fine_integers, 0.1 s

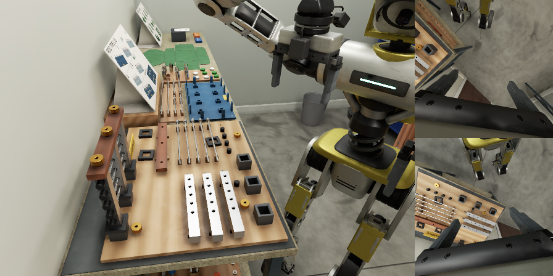R 258 -111 1172, 0 0 -100, 0 100 0, 110. L 361 183 1110, 0 0 -100, 0 100 0, 110. Base. Camera 780 139 1419, -57 -59 -57, -72 70 -1
25753,-11104,117166,-2,-31392,-4,11000,36105,18271,111026,14,-31386,19,11000,0,0,0

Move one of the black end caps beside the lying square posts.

25667,-11146,117208,-1,-31419,-9,11000,35996,18252,111080,13,-31414,14,11000,-172,2,-324
